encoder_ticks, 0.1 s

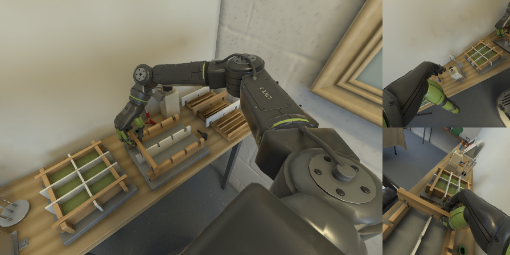R joints 85 41 -97 76 131 -67 -62, 489 -150 869, -21 6 -98, 4 100 5, 7, tips 15 31 124, 24 53 125, 7 53 125, -10 43 56, -22 42 51. L joints 27 116 32 136 -58 85 -126, 251 260 1176, 0 0 -100, -100 0 0, 96, tips 15 12 123, 21 -106 124, 4 -106 125, -13 -107 122, -28 -104 102. Torso joints 372. Base. Head -41 47. Camera 81 -52 1341, 51 -45 -73, -66 -75 0
3018,2517,941,2908,3538,1287,1341,7,15,31,124,24,53,125,7,53,125,-10,43,56,-22,42,51,2357,3364,2410,3590,1389,3020,611,96,15,12,123,21,-106,124,4,-106,125,-13,-107,122,-28,-104,102,372,0,0,2048,1581,2584

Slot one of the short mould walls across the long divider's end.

3019,2511,915,2898,3554,1303,1322,0,15,44,120,22,48,123,5,47,122,-10,43,56,-21,42,51,2356,3368,2412,3584,1392,3021,608,96,15,12,123,21,-106,124,4,-106,125,-13,-107,122,-28,-104,102,370,0,0,2048,1581,2584
